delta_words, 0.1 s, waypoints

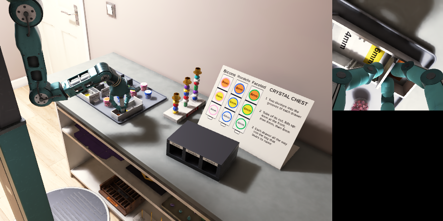R -186 832 1206, 6 100 5, -69 7 -72, 12, tips 0 -16 153, 12 7 152, -12 7 151. Base. Camera 1728, 2 57 82, 100 -3 0

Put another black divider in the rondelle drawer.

R up 1 tipleft 1 open 2t500500500i501500500m499500500 B500500500
